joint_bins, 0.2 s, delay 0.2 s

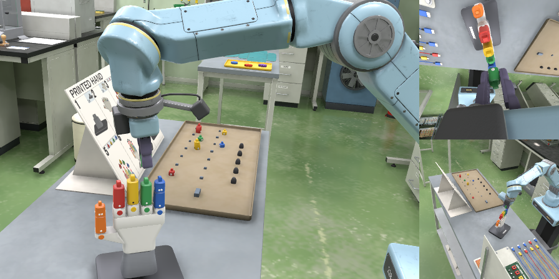R joints -11 43 4 60 -41 100 -42, 661 117 1144, -6 -14 -99, 47 -88 10, 17. Torso joints 581. Base. Camera 468 714 1430, 14 -92 -37, -98 -17 7

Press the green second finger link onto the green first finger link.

128 129 128 130 129 125 130 1 128 128 128 128
